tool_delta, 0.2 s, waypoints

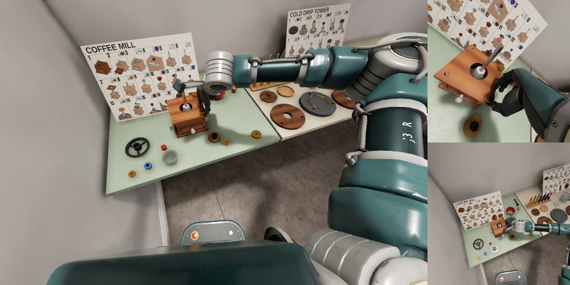R -34 394 422, 0 100 -1, -33 1 95, 29, tips 14 24 124, 24 68 125, 6 68 125, -10 41 66, -21 39 59. Base. Camera 515, 0 84 54, 100 0 0

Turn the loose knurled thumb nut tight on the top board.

R515500500500500500499t501500500i500500500m500500500r500500499l500500500 B500500500
